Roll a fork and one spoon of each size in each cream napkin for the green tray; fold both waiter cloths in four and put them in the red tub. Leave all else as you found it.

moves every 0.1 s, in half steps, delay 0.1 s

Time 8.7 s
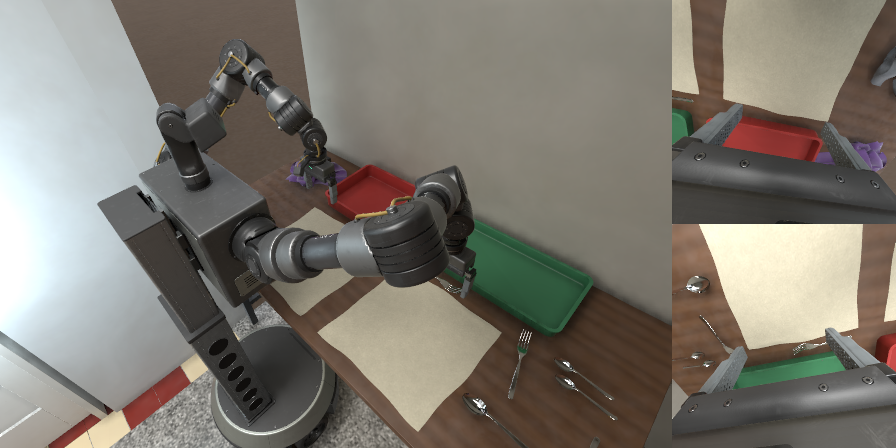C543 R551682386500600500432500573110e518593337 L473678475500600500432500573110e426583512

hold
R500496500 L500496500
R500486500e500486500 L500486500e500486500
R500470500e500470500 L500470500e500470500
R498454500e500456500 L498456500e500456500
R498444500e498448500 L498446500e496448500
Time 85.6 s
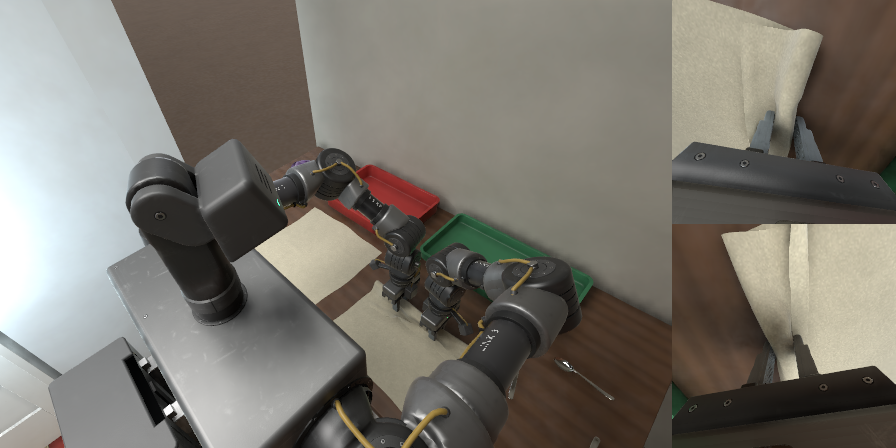C543 R551730377500600500427500432026e572624334 L528730401500600500573500568028e486625427

hold
R500500500500500500496 L500500500500500500496
R500500500
R500500500500500500496 L500500500500500500496
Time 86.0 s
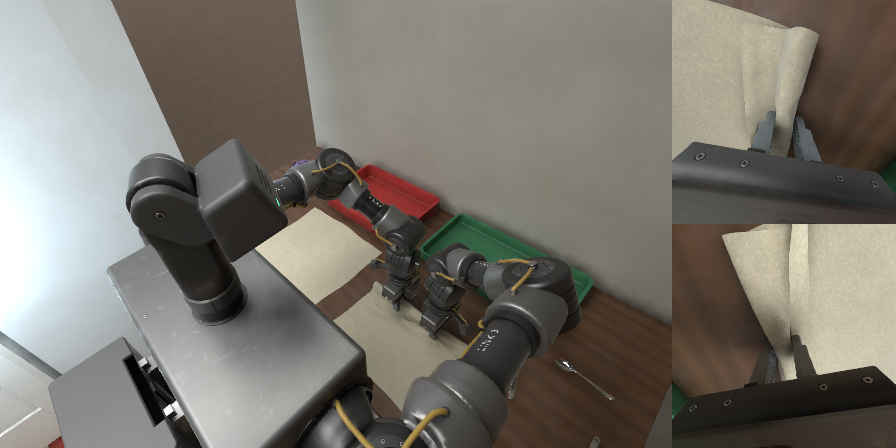C543 R551730378500600500427500432023e572624334 L528730401500600500573500568025e486624427

hold
L498502498500500500496
hold
L498502498500500500496
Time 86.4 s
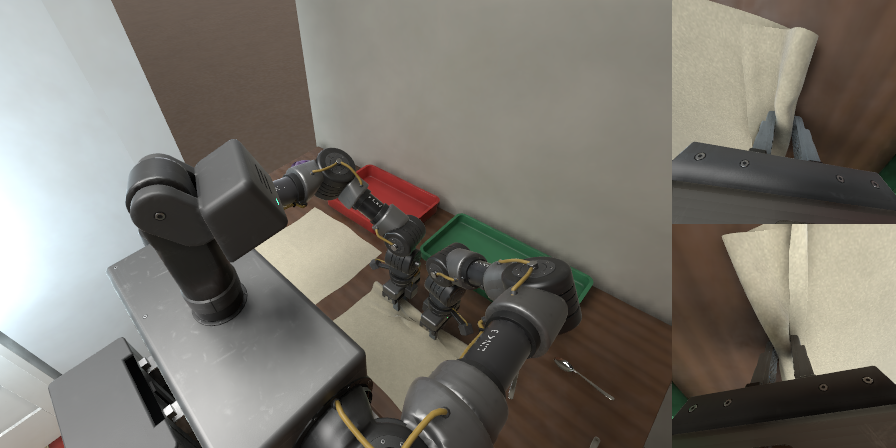C543 R551730377500600500427500432020e572624334 L529730401500600500573500568023e486624427

hold
hold
R500500500500500500496
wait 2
R502500502500500500496
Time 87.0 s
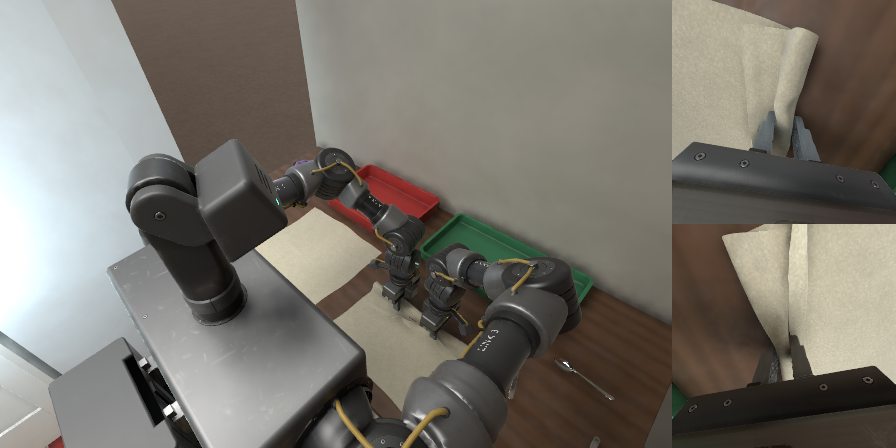C543 R551730377500600500427500431018e572624334 L529730401500600500573500569023e486624427

hold
R502500502500500500496
hold
R500500500
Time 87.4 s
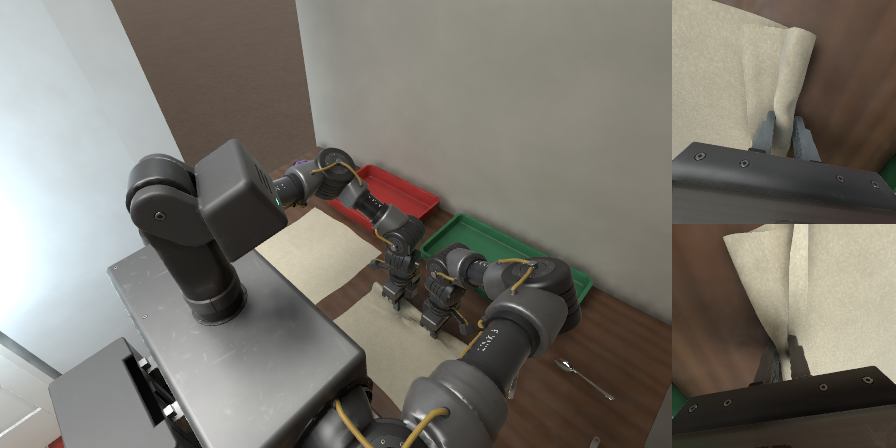C543 R551730377500600500428500431015e572624334 L529730401500600500573500569024e486624427

hold
R500500500502502500496
hold
L498502500500502500506
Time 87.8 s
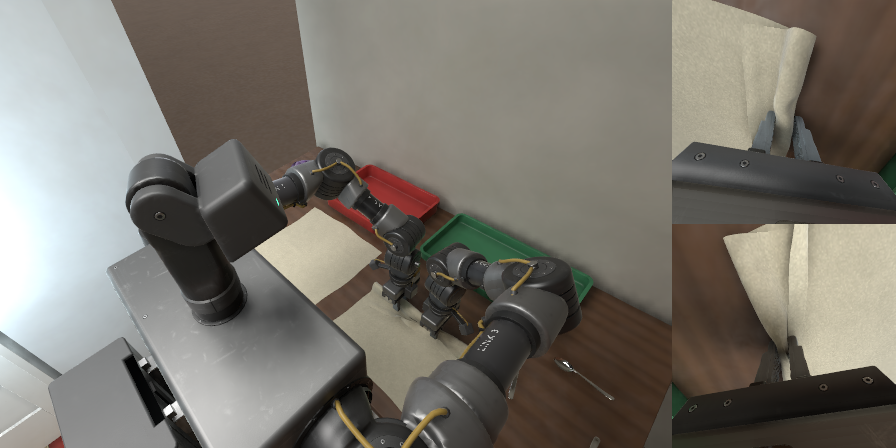C543 R551730377500600500427500431014e572624334 L529730401500600500573500569025e486624427

hold
R500500502500500500496
hold
R502502500500502500497 L500502498
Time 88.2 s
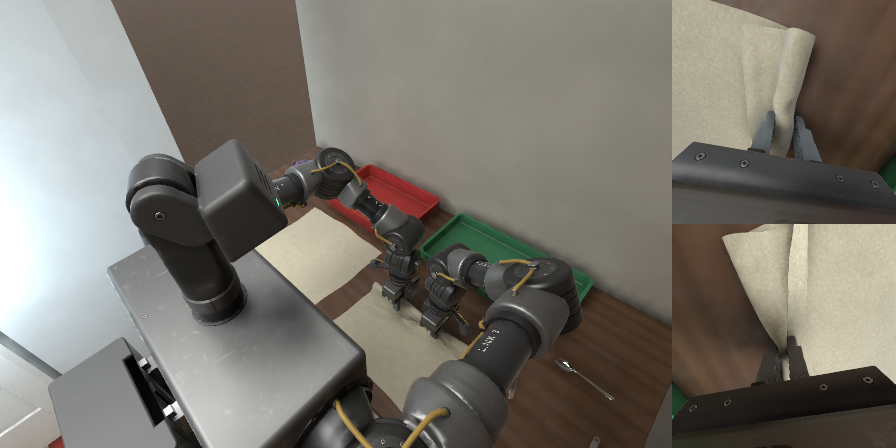C543 R551730378500600500427500431012e573624333 L528730401501600500573499569026e486624427

hold
R500500500500502498497
R500500500 L498502498500502502506
hold
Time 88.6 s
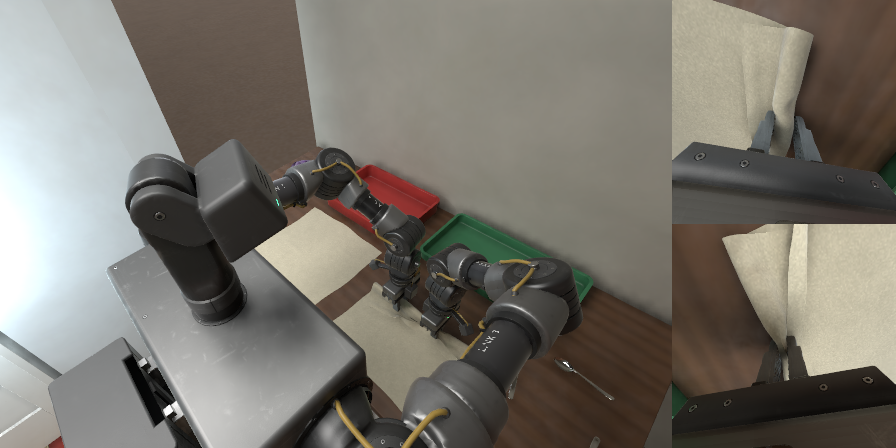C543 R551730377500600500427500431011e573624333 L529730401500600500573499569026e486624427

hold
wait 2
R504498504 L500500502500500500500
R507496508 L504498504500500498500
R511492513504502498500 L509494509502502496500
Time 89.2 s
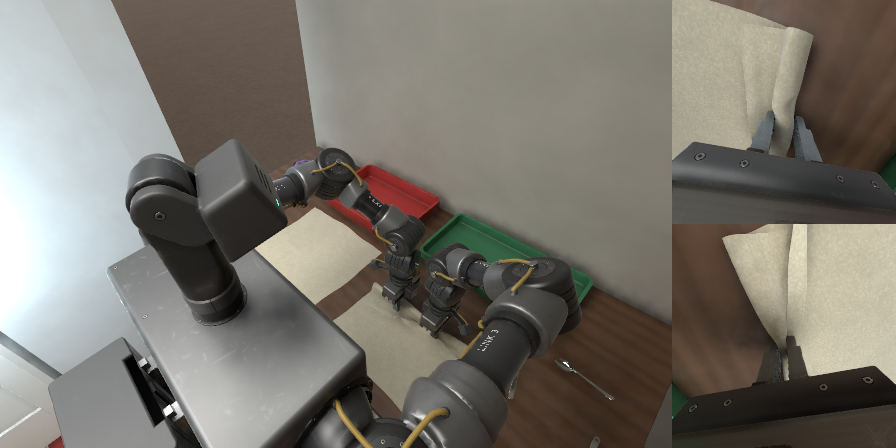C543 R551730377500600500427500431011e572624334 L529730401500600501573499568026e486624427

R515488515506502496497 L513490513504502496500
R517484519509502491500 L515486515508502493500
R519484519509500489500 L517486515509500491500
R522486520511500487500 L517488515511502489500
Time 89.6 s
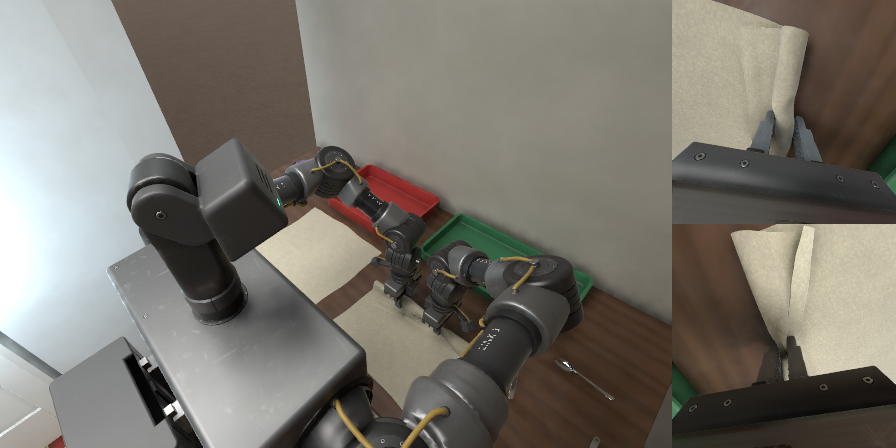C543 R553729379502600502427503432010e573623334 L530729403503600502573497568026e486623427

R522488520513500487500 L519488517511502487500e500484502
R522490520515502487500 L521490518513502487500
R522490520515502485500 L521488518513502485500
R522490520515502485500e498488504 L521490518513502485500
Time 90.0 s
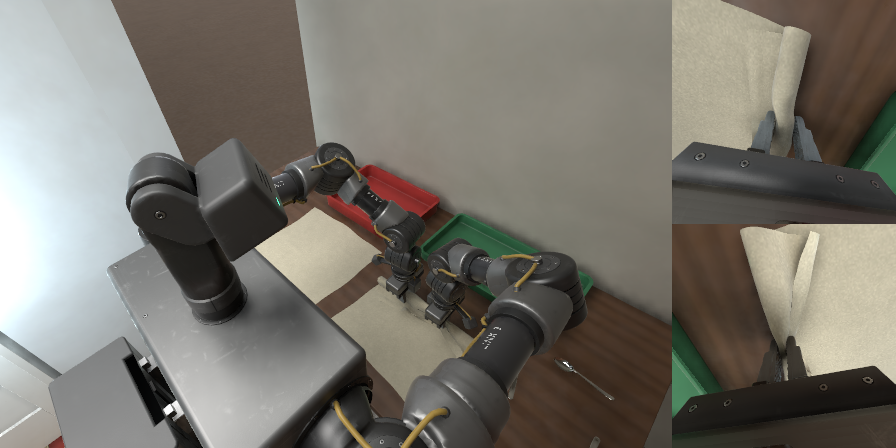C543 R557726384511599510428515432009e573621333 L534727407511599510572485568026e486621427

R522490520515500485500 L519488519515500485500
R519490519517500483500 L517490517517500483500
R515490515519502481500 L515490513519502481500
R511490509522502476500 L511490509520502478500
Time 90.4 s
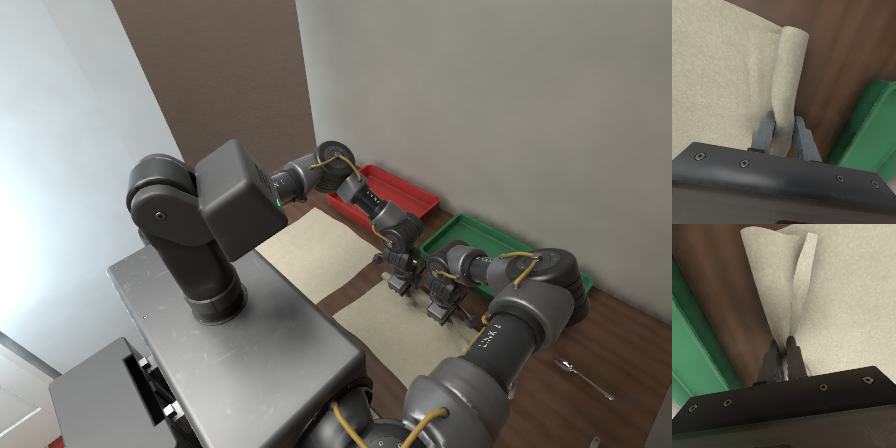C543 R561725387520596520430528434009e573619334 L538725411521596520570471566026e486620428

R509490507524502474500 L506490506524502476500
R504490504526500472500e496520500 L502492502526500472500
R502492502526500472500e498534496 L500492500528500472500e501532492
R498496498528500472500e492544499 L498496498528500472500e499544490
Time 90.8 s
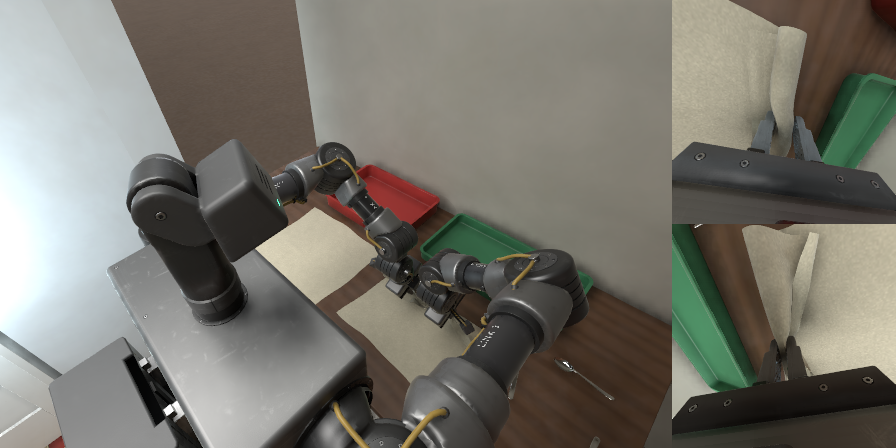C543 R563723389535588533436548440009e573621334 L540723412535588533564452560026e487621427

R496500496528502470500e488556499 L494500494528502472500e497560488
R491504491528502470500e484568497 L489504491528502472500e499568482
R489508489526502472500e480574498 L485508487526502472500e496574476
R487512487522500476500 L485512485522500476500e494576474
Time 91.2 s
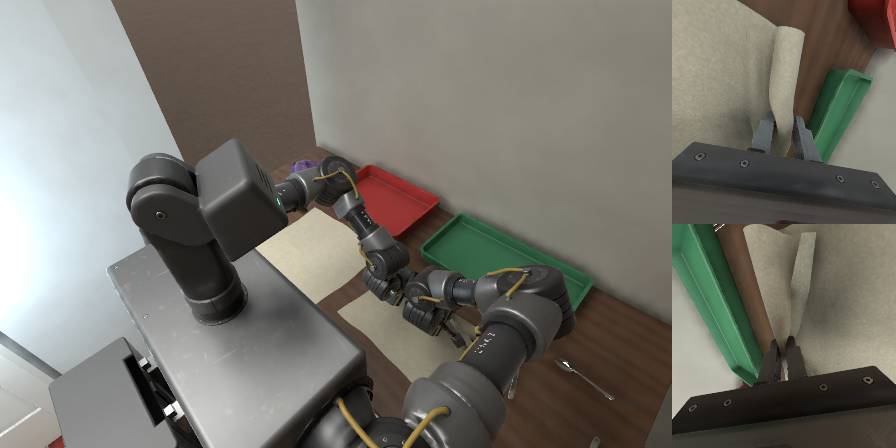C543 R562723388550573547447568450009e571630333 L539723412550573547553432550026e486631425

R487514487517500483500 L485514485519502483500e490570479
R489512491511500489500 L489514489513502489500e487556487
R494508494508500493500 L491512493508500493506e486542495
hold
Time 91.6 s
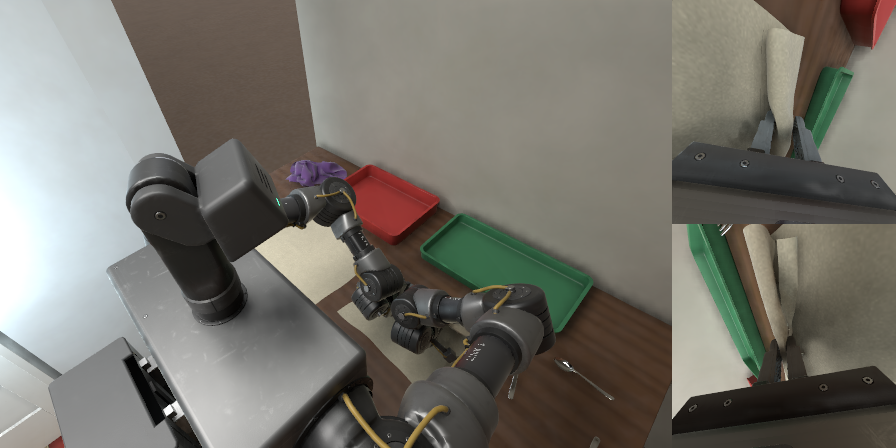C543 R559725386558561554456579458009e567641333 L537725409558560554544420541026e485643421

hold
R500500500
hold
hold
hold
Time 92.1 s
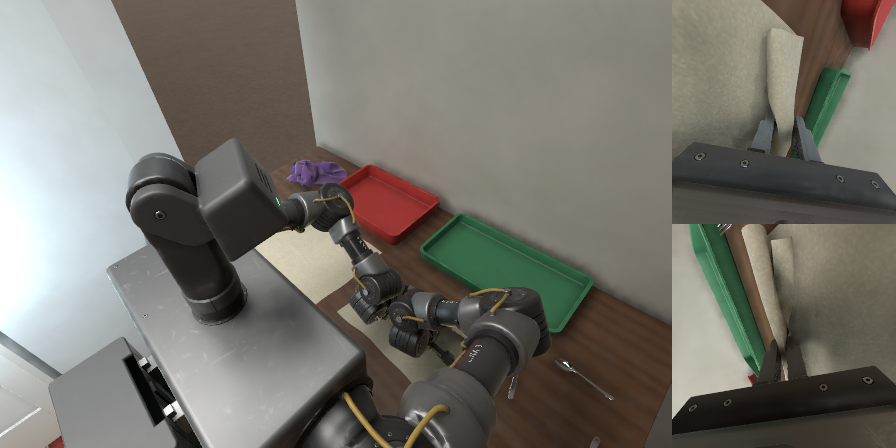C543 R559726385559559555457581459009e566643333 L536726409559559555543419541026e483646421

hold
R500498500502502500510 L500498498500502500510
R502498502502502500518 L500498498500502500513e492504507
L502496500e487506509
R502500500500500500505 L500494502502500502510e487512511
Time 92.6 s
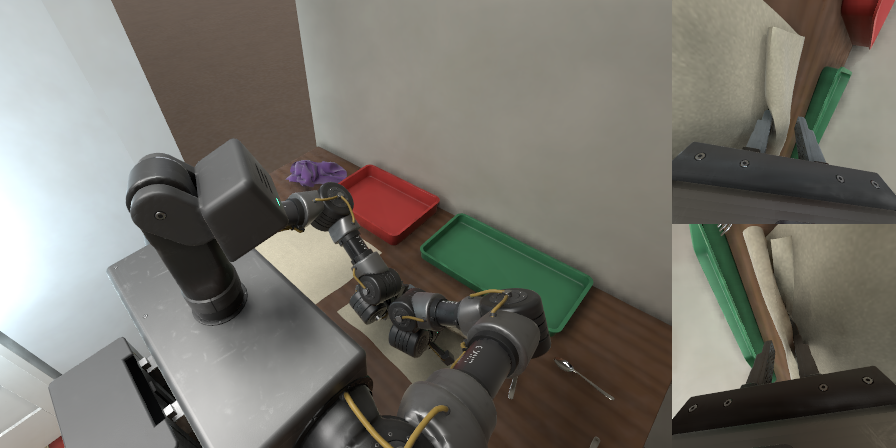C543 R559725386559559555457581460027e566643333 L537726409559559555543419540038e483646422

R500500500 Le492506507
R500500500 L500494502
Le496504506
R498498498e503516490 L500496498e489508509
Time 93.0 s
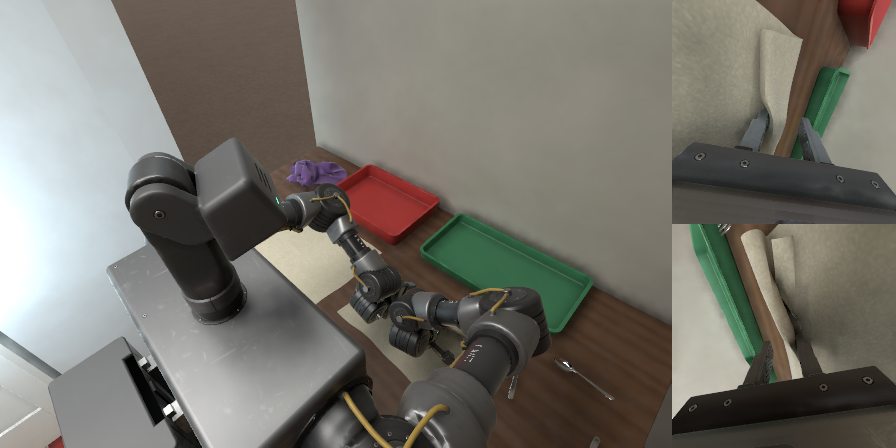C543 R559725386559559555457581460032e566642333 L537725409559559555543419540042e481647423

R494498494496502502500 L496500494496502502500e481510511
R491500491492502507505 L491500491492500507503e479514514
R485500487487500513500 L485500487487500513500
R481500483483500519507 L481500481481500519500
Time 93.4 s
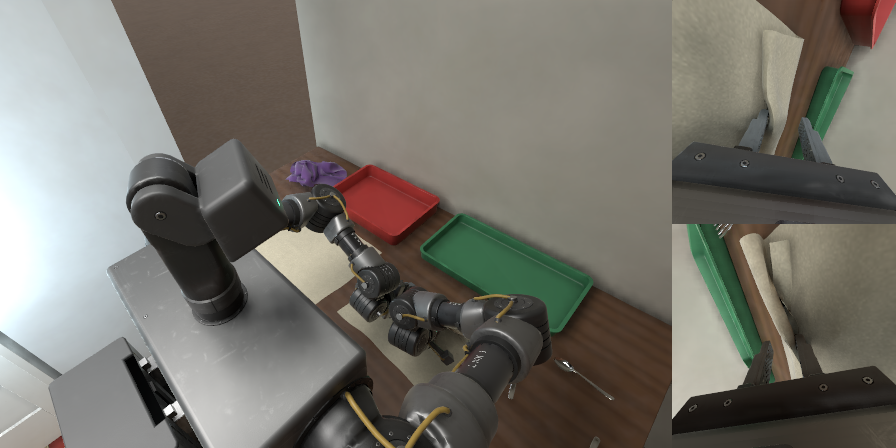C543 R558725385558562553454579458032e567645331 L536725408557562553546422542045e478649425

R478500480480500524500 L478500480480500524500e501488510
R478498480478500524505 L478498480478500526504e513468509
R483496481476500526500 L483496481478500526500e519452511
R487490485476500526506 L485492487476500526503e515440517
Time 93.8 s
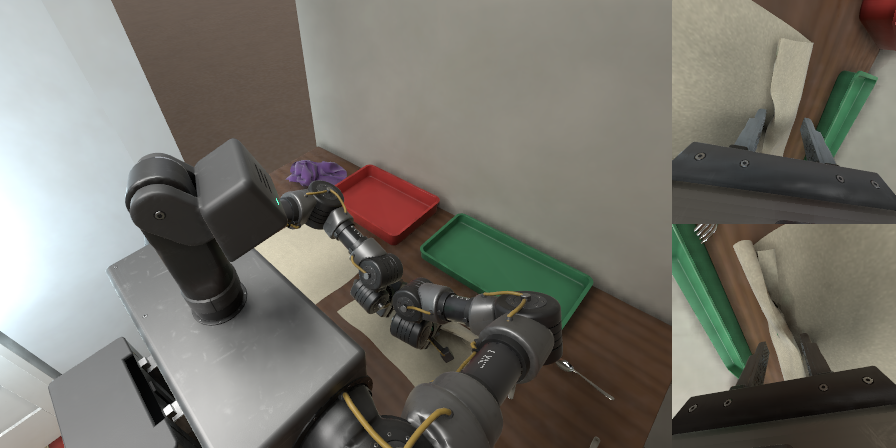C543 R554725381549574546445567450044e571641329 L532725405549575545555434550049e477648426

R491482491474500528500 L489486491474500528500e515428519
R492478495474500528505e522446496 L494480494474500528503e513428519
R496474498474500528500e520444499 L496476496474500530500e509428519
R496472498472500530505 L498474498472500530505e507436514
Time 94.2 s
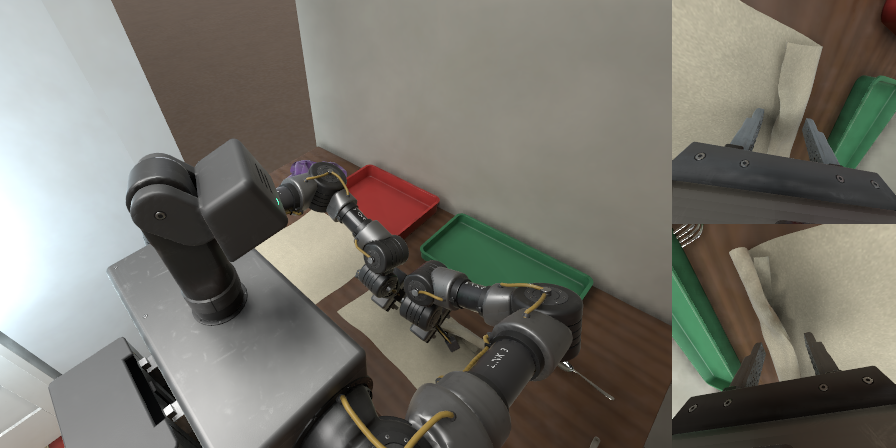C543 R552722379533589530434545440055e575634328 L530722403533589531566455560055e480636430

R500472500472500530500 L502472502472500530500e505442512
R506470506472500530505e510458499 L506472506472498528505e501458510
R515468511474500528500e504458506 L513470511472500528500e508456501
R517468515474500528500e497462512 L515470515474500528500e514454495
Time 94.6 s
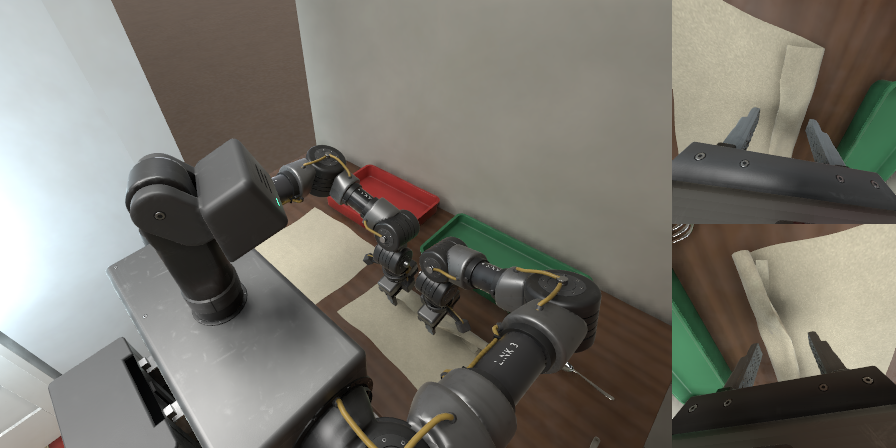C543 R552718379518597516428524434065e578626327 L530718403517597517572476566065e481625432

R513472515478500524500e493470515 L515472515478500524500e517458489
R511480511483500519500e489474519 L513478509483500517500
R504490506 L506488504491500511500
R502494502496500504500 L502494502496500504500
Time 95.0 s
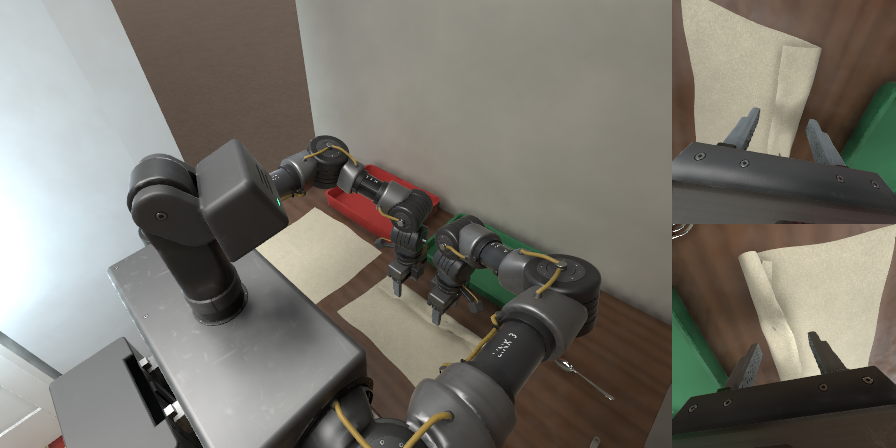C543 R555712382501600501426501432065e576620330 L533712406501600501574499568065e484618431

hold
hold
hold
R502508502 L502508502
R506518506500500500503 L504518506500498500503
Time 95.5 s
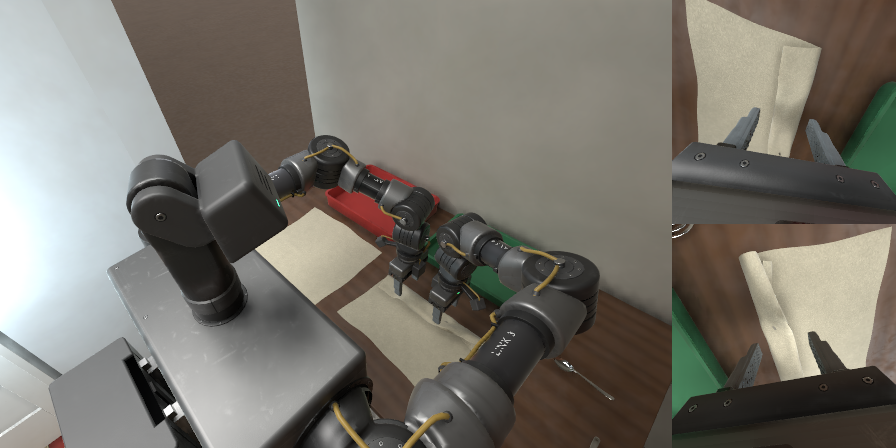C543 R555712382500600500426500432065e576618331 L533712406500600500574500568065e484618430

R511530509 L509530509
R515536513500498500500 L511538511
R513540513 L511538511
R511538509 L509536509500498498500
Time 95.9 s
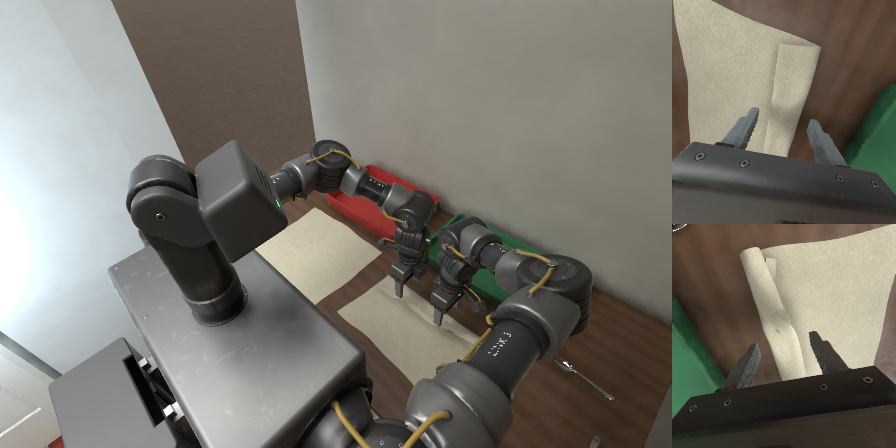C543 R557716384500600500427500432068e575622332 L535717407499600500573500568068e485621429

R504534504 L504532506
R502530502 L502530502
R498530500 L500530500
R500528500 L500530500
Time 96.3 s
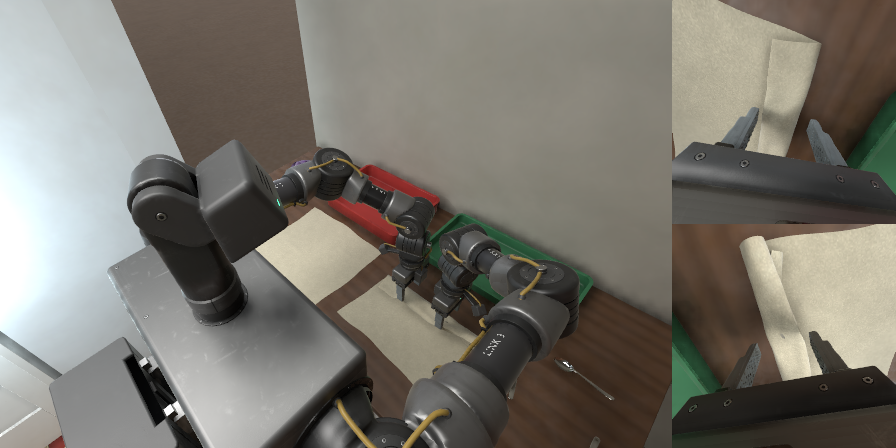C543 R559723385500600500427500432068e573626333 L536723408500600500572500569068e486625428

R500528500 L500530500
R500528500 L500528500
R500524500 L500522498
R500518500 L500516500
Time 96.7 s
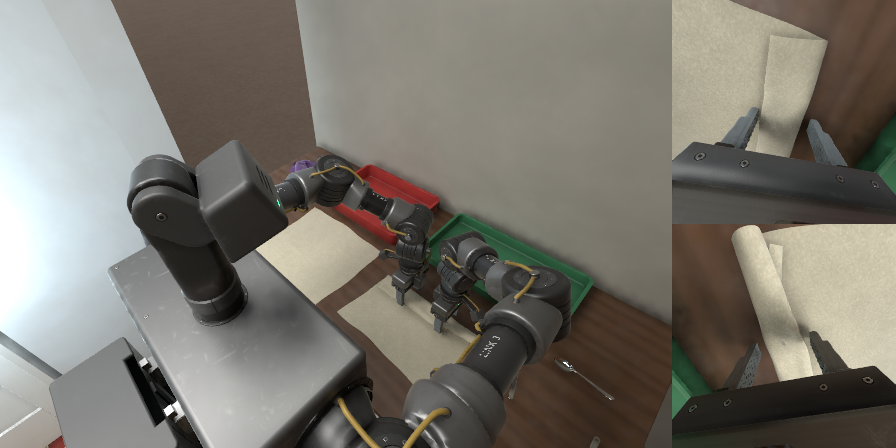C543 R559729385500600500427500432068e571630333 L536729408500600500572500569068e486629426

hold
L500504500
hold
hold
R500500500 L500502500
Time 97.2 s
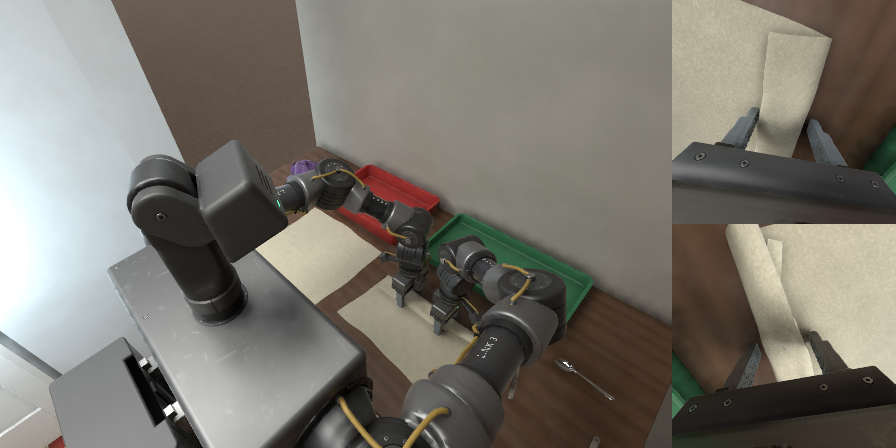C543 R559731385500600500427500432068e571632334 L536731408500600500572500569068e486631426

R500502500
L498504500
R500504500
R500504500 L498504500
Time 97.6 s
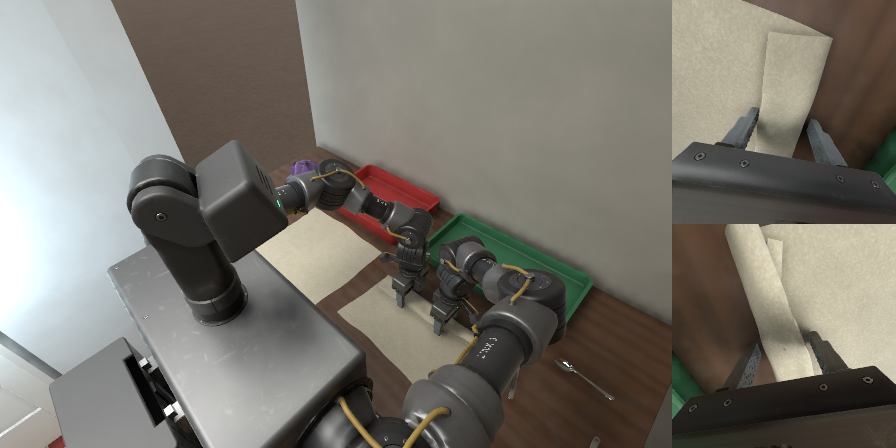C543 R559731385500600500427500432068e571632334 L536731408500600500572500569068e486631425

hold
R500504500500500498497 L500504500500500500497
L502502500
R500502500500500500497
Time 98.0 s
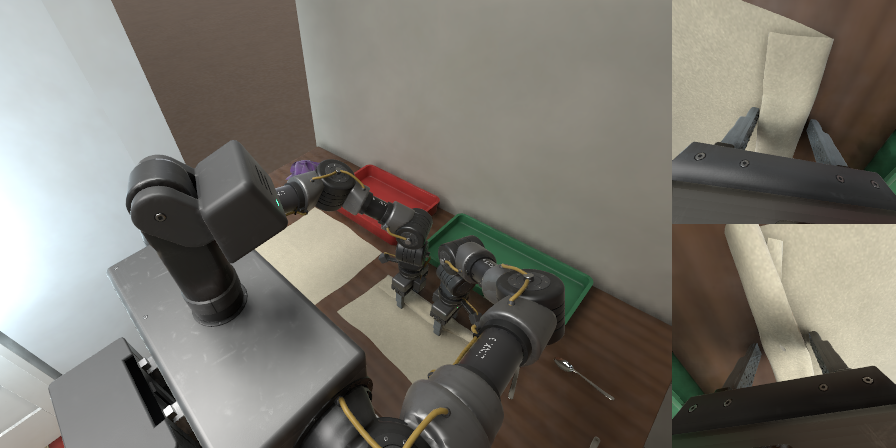C543 R559732385500600500427500432068e570632334 L536732408500600500572500569066e486632425

R500502500500500500497 L502502502500500500497
R502502502500500500497
hold
R502504502502500500497 L500504502500502500497
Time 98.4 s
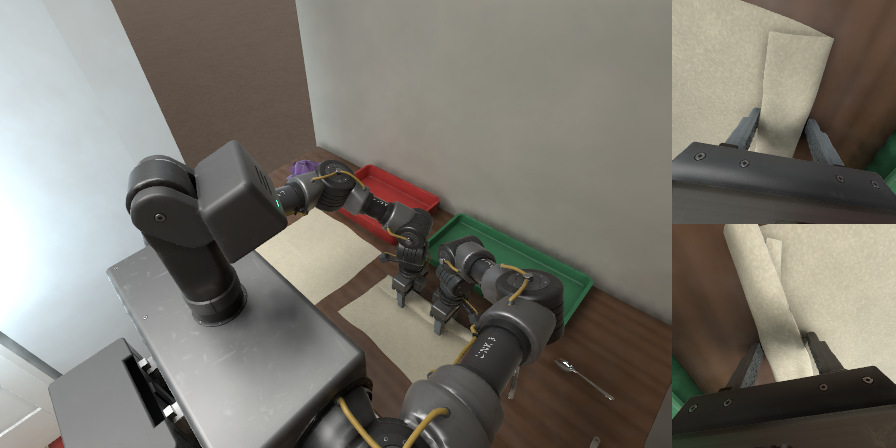C543 R559732385500600499427500432062e570632334 L536732408500600500572500569063e486632425

L500502502500500500497
R502502502502500500497 L502502502502500500497
hold
R502502502500500498497 L502502502500500498497
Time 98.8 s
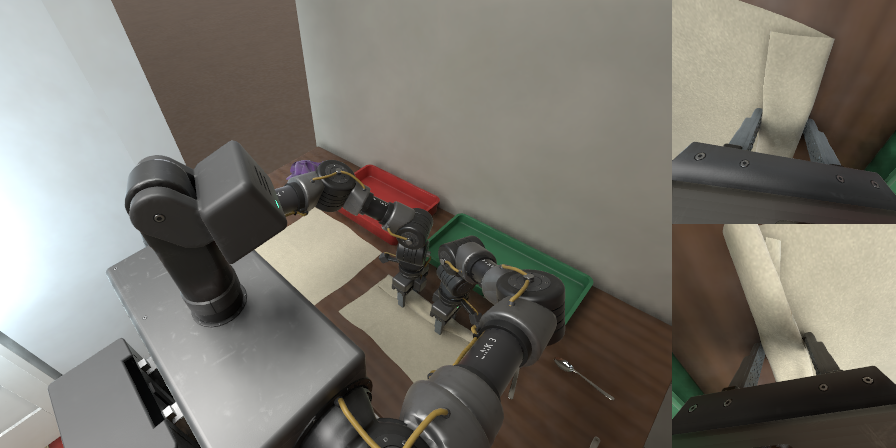C543 R559732385500600500427500431057e571632334 L536732408500600500573500569057e486632425

L500504502500500498500
R502504500500500498497 L500504500500500500497
hold
R502502500 L502502502
